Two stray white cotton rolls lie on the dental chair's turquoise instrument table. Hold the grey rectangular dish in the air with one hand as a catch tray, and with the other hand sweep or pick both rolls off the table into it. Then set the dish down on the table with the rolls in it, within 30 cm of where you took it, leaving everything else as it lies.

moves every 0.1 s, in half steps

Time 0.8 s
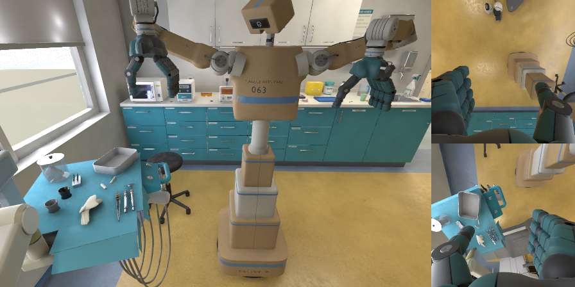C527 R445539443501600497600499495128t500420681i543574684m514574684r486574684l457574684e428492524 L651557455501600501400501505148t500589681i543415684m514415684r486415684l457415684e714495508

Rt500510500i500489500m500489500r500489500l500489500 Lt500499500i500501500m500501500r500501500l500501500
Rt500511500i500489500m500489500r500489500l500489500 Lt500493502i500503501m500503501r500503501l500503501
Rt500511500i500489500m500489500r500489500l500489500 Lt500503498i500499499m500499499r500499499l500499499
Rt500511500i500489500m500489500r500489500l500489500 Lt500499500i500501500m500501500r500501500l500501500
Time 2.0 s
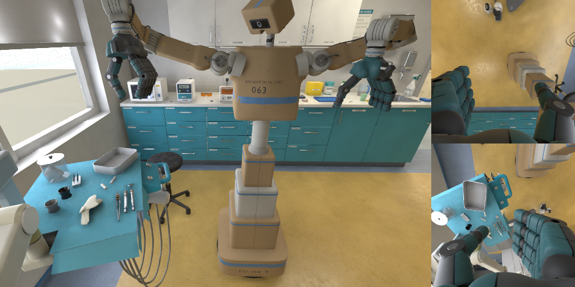C527 R427539435506599487599493492052t500455681i543532684m514532684r486532684l457532684e426499522 L652557455501600501400501505145t500587681i543416684m514416684r486416684l457416684e714495508

R402522481490508495500t500512500i500494500m500494500r500494500l500494500e487554475
R398534487492508496500t500513500i500496500m500496500r500496500l500496500
R397548496494508496500t500501500
R400560505498508494500t500507498i500495499m500495499r500495499l500495499 Le499496503
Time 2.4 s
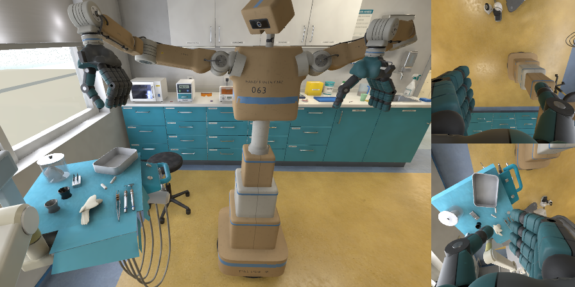C527 R404548432511598482598487486037t500464681i543527684m514527684r486527684l457527684e423510517 L651557455501600501400500505146t500587680i543416684m514416684r486416684l457416684e714495508

R408572515502508495500t500504500i500499500m500499500r500499500l500499500
R419582522504508494500t500506500
R432588530506508494500t500505500
R447590536508506493500t500506498i500498499m500498499r500498499l500498499
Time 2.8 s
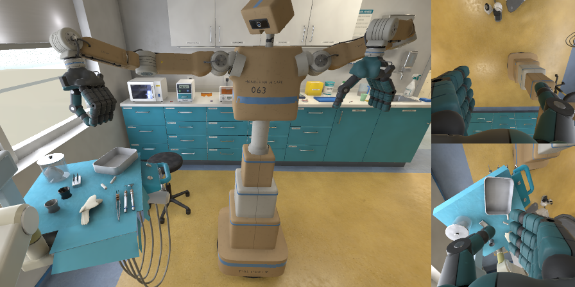C527 R386567437517597485596480481031t500469680i543526684m514526684r486526684l457526684e423522511 L651557455501600501400501505146t500587680i543416684m514416684r486416684l457416684e714494509

R460588537509504495500t500502500i500501500m500501500r500501500l500501500
R471582538511504494500
R481572536511504494500
R492558530509502495500
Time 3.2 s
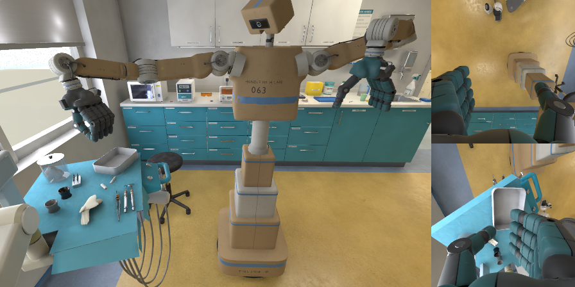C527 R380584444523597491594475477030t500470680i543526684m514526684r486526684l457526684e424531507 L651557455501600501400501505146t500587680i543416684m514416684r486416684l457416684e714494509

R498540524505500496500
R501524516504500499500
R503508509
hold
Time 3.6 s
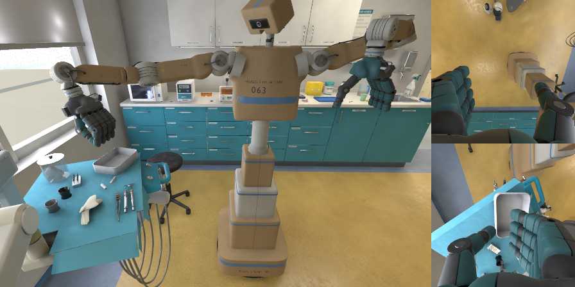C527 R379590447525597494594474477030t500470680i543526684m514526684r486526684l457526684e424534506 L651557455501600501400501505146t500587680i543416684m514416684r486416684l457416684e714494509

R506494504500500500500
hold
hold
R503502503
R503512503
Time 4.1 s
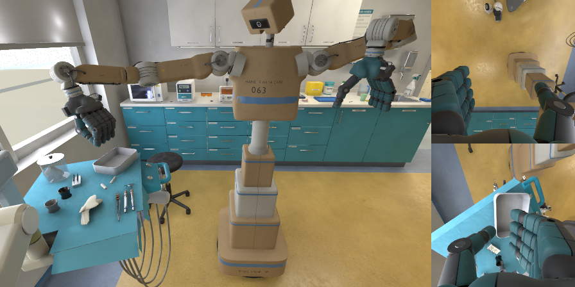C527 R379590447525597494594474476030t500470680i543526684m514526684r486526684l457526684e425534506 L651557455501600501400501505146t500587680i543416684m514416684r486416684l457416684e714494509

R506522504
R506532506
R505540507
R504544505
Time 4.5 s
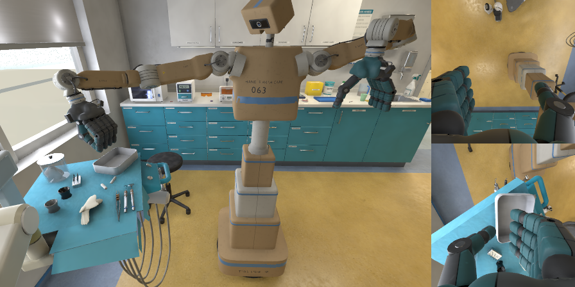C527 R380597447525597494594474477030t500470680i543526684m514526684r486526684l457526684e425538506 L651557455501600501400501505146t500587680i543416684m514416684r486416684l457416684e714494509

R504544505
R504544505
R504538505
R503532503t500501500i500499500m500499500r500499500l500499500
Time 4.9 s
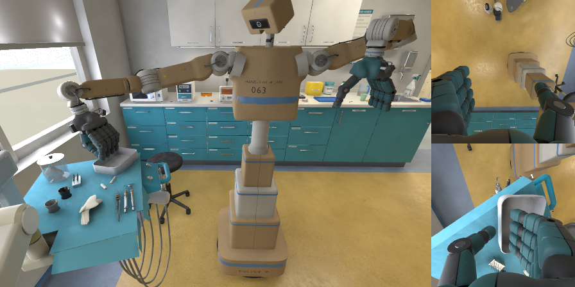C527 R380608447526596494594474476030t500470680i543526684m514526684r486526684l457526684e426542506 L651557455501600501400501505146t500587680i543416684m514416684r486416684l457416684e714494509

R503522503t500505500i500495500m500495500r500495500l500495500
R503514501
R503508503t500505500i500495500m500495500r500495500l500495500
Rt500503499i500499500m500499500r500499500l500499500
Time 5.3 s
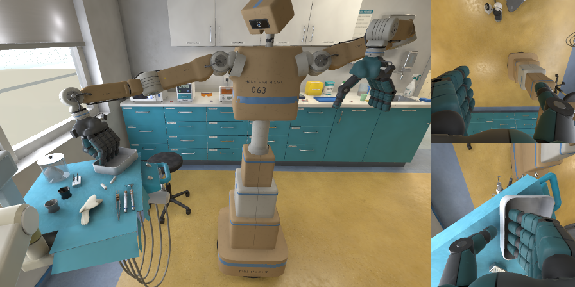C527 R380612447525597494594474477022t500474680i543522684m514522684r486522684l457522684e427545504 L651557455501600501400501505146t500587680i543416684m514416684r486416684l457416684e714494509

Rt500501500i500499500m500499500r500499500l500499500
Rt500503500i500499500m500499500r500499500l500499500
Rt500509497i500496499m500496499r500496499l500496499
Rt500503500i500497500m500497500r500497500l500497500
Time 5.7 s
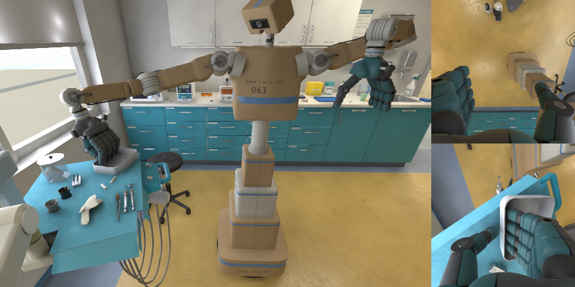C527 R380612447525597494594474476015t500478679i543519683m514519683r486519683l457519683e427545505 L651557455501600501400501505146t500587680i543416684m514416684r486416684l457416684e714494509

Rt500504500i500495500m500495500r500495500l500495500
Rt500502501
Rt500503501i500496500m500496500r500496500l500496500
Rt500503501i500495500m500495500r500495500l500495500
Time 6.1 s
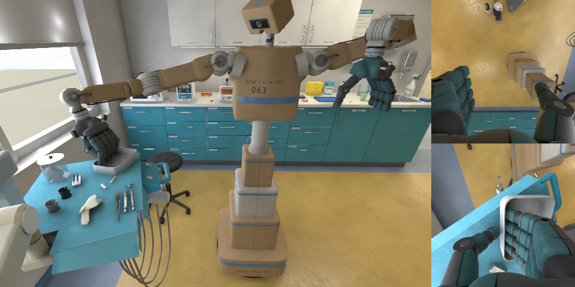C527 R379612447525597494594474476009t500480680i543515683m514515683r486515683l457515683e427545505 L651557455501600501400501505146t500587680i543416684m514416684r486416684l457416684e714494509

Rt500504500i500495500m500495500r500495500l500495500
Rt500505500i500495500m500495500r500495500l500495500
Rt500505500i500495500m500495500r500495500l500495500
Rt500505500
Rt500508497i500497499m500497499r500497499l500497499
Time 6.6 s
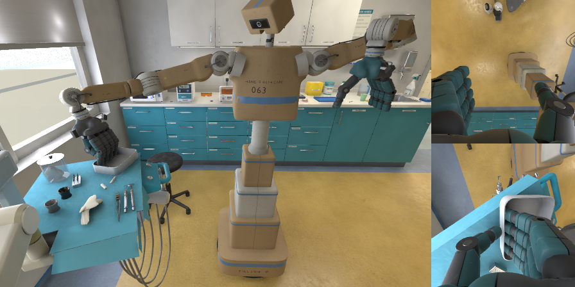C527 R380612447525597494594474477000t500484681i543510684m514510684r486510684l457510684e427544505 L651557455501600501400501505146t500587680i543416684m514416684r486416684l457416684e714494509

R505496502t500517492i500494497m500494497r500494497l500494497
Rt500525486i500490495m500490495r500490495l500490495
hold
Rt500525487i500489495m500489495r500489495l500489495
hold
R504494505
R506492506t500524488
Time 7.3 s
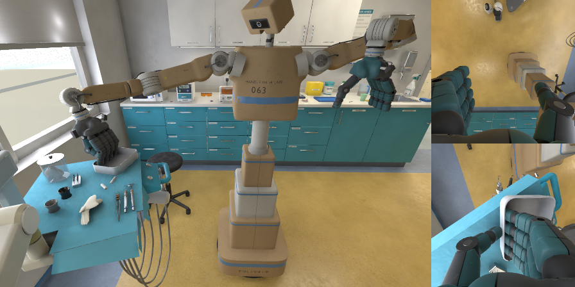C527 R380612447525597494594474476000t500486680i543509683m514509683r486509683l457509683e427545505 L651557455501600501400501505146t500587680i543416684m514416684r486416684l457416684e714494509

R509490507
hold
hold
hold
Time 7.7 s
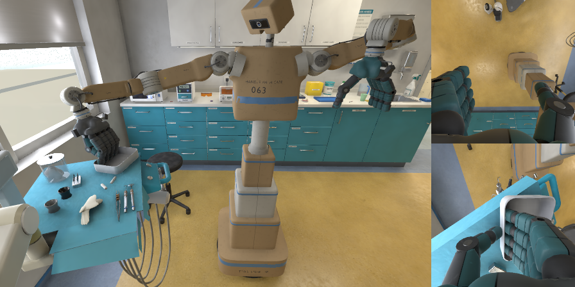C527 R380612448525597494594474476000t500486680i543509683m514509683r486509683l457509683e426544507 L651557455501600501400501505146t500587680i543416684m514416684r486416684l457416684e714494509

R505482502 L504498492496504506500e509534482
R508468499 L496496476493506509500e516568467
R520460491500504500500 L490496459488510515500
R536460481500506500500 L485496446485514518500
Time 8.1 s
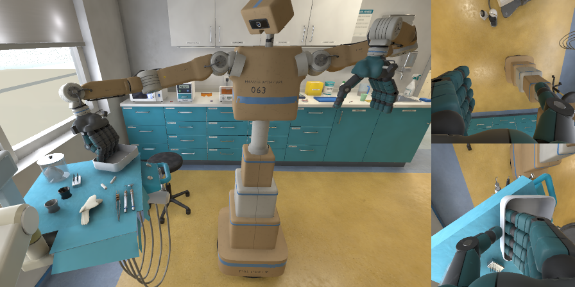C527 R382607446525597494593474475000t500486680i543509683m514509683r486509683l457509683e425542508 L649557449494600496401495510146t500587680i543416684m514416684r486416684l457416684e716505503

R555468468500508500500 L481494433482518521500
R570476457499512498500 L476492424478518522500
R580486449499514498500 L472492419476518523500
R585492445499514498500 L471490417474518524500
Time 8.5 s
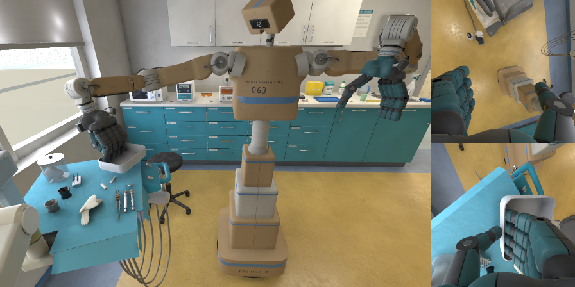C527 R395602437524597492591475468000t500486680i543509683m514509683r486509683l457509683e425542512 L643556431477596484405481525146t500587680i543416684m514416684r486416684l457416684e716523492

R588494444499516498500 L470490413474516524500
R588492442499516496500 L472492412474516522500
R588492442499514496500 L468494409473516520500
R590492441499514496500 L466496408471514521500
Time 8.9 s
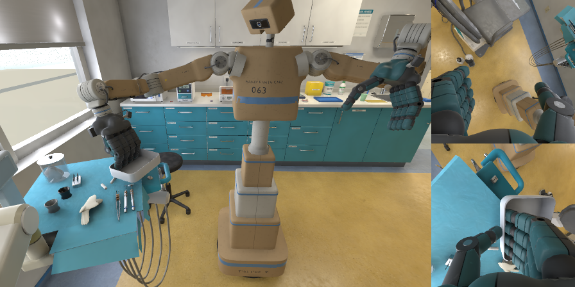C527 R414602423524597489587474457000t500486680i543509683m514509683r486509683l457509683e427548508 L635555411458586472414472542146t500587680i543416684m514416684r486416684l457416684e710541481

R588494442499516498500 L464500409472514518500
R588494442499516498500 L462502409472514516500
R588494442497514499500 L458506411472512516500
R588492442497514499500 L455512414473510514500
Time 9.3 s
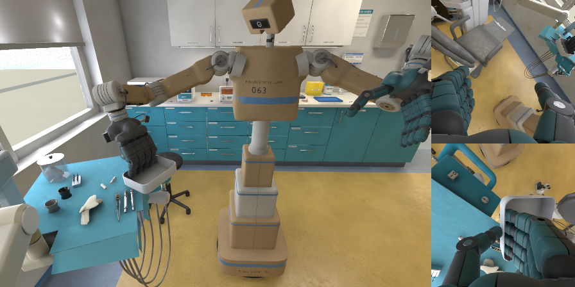C527 R430602411523596487581474448000t500486680i543509683m514509683r486509683l457509683e432557498 L627555393445575463422470555146t500587680i543416684m514416684r486416684l457416684e698558470

R587492444499514496500 L450518418474510511500
R586492443499514496500 L445524422476510510500
R586494443499514498500 L439528428477510508500
R588492442499514498500 L433530435479510505500
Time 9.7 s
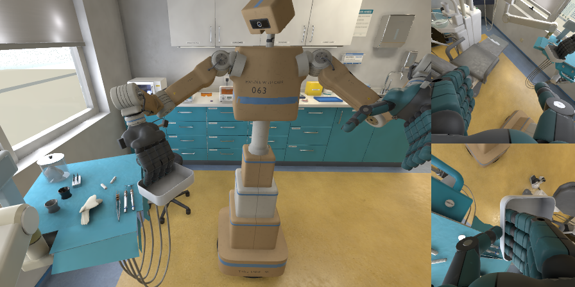C527 R451601396522596484574472439000t500486680i543509683m514509683r486509683l457509683e442565485 L613561372435562457431475568146t500587680i543416684m514416684r486416684l457416684e681571461

R590492441499514498500 L426534441480510503500
R588492442497516499500 L423536449481508500500
R588494442497516499500 L420538458483508500500
R588492442499514498500 L416538466485510499500
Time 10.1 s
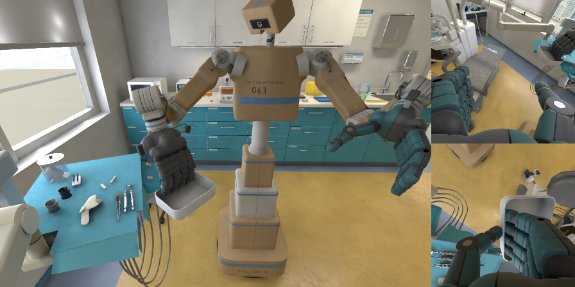C527 R470601382521596481566472430000t500486680i543509683m514509683r486509683l457509683e457571471 L596570360430556455438484576146t500587680i543416684m514416684r486416684l457416684e661580456

R588492444499514498500 L412538473484512497500
R588492442498514501500 L409538481486512496500
R586492443498516501500 L407536488488512496500
R588492442497516499500 L406534492487512494500
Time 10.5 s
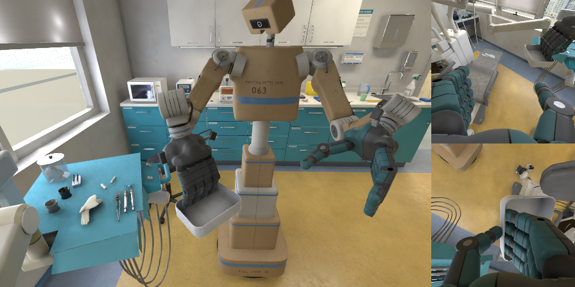C527 R486600370520596480559472424000t500486680i543509683m514509683r486509683l457509683e474571458 L578578355427553456444492583146t500587680i543416684m514416684r486416684l457416684e642584454

R588492442497514499500 L409534496487510494500
R588492444499514498500 L415532498490510495500
R581492446497514499500 L429528497494508496500
R573494453497512499500 L445524494495506498500
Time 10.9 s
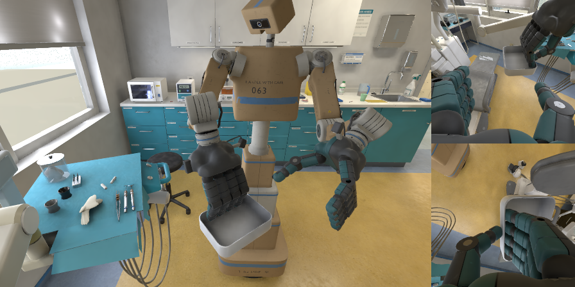C527 R507600355518596478548472417000t500486680i543509683m514509683r486509683l457509683e491566448 L557587353426553459452501588146t500587680i543416684m514416684r486416684l457416684e626585454

R558494465497510499500 L464516494
R541494477498508501500 L480510496
R518494492 L494502500
L499496503
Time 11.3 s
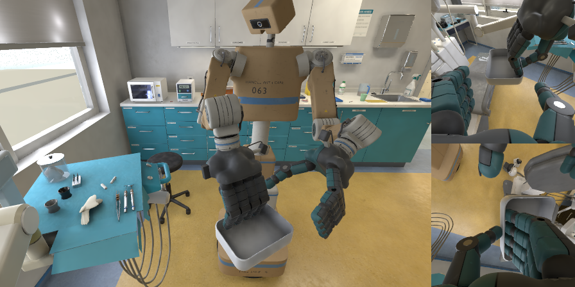C527 R516599349516596477544472415000t500486680i543509683m514509683r486509683l457509683e499561444 L551590351425553459454502589146t500587680i543416684m514416684r486416684l457416684e622584453

R499494504497500499500
hold
hold
hold
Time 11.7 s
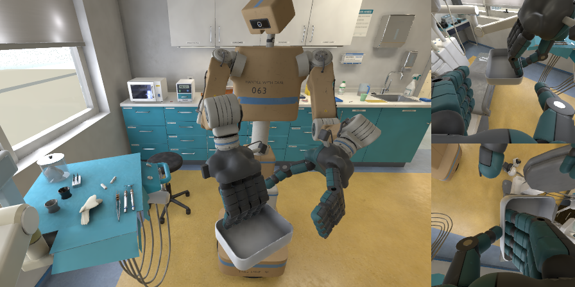C527 R516599349517596476544471415000t500486680i543509683m514509683r486509683l457509683e498562444 L551590351426553459453503588146t500587680i543416684m514416684r486416684l457416684e622584453

R501498504 L504496505
R499498503 L505494507
L504494505
hold
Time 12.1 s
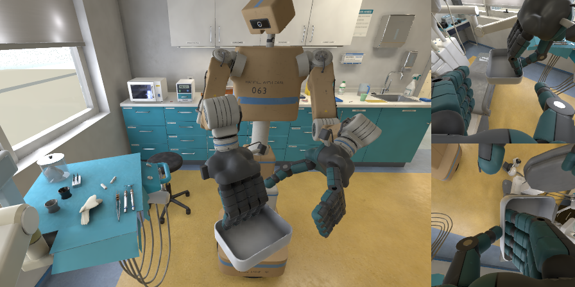C527 R515600349517596477544471415000t500486680i543509683m514509683r486509683l457509683e498562444 L551590351426553459453503588146t500587680i543416684m514416684r486416684l457416684e622585454

hold
L494500500
L484506497
R502496506 L474512492502500499500
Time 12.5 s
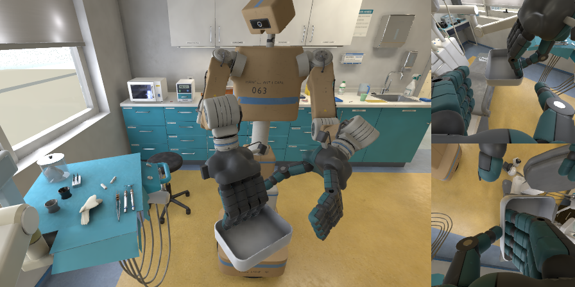C527 R515600349517596476544471415000t500486680i543509683m514509683r486509683l457509683e498562444 L549592350425553460454502589146t500587680i543416684m514416684r486416684l457416684e621584453

L468518486
L462522482
L460526482500500500500t500497500i500502500m500502500r500502500l500502500
L463522485t500495500i500504500m500504500r500504500l500504500
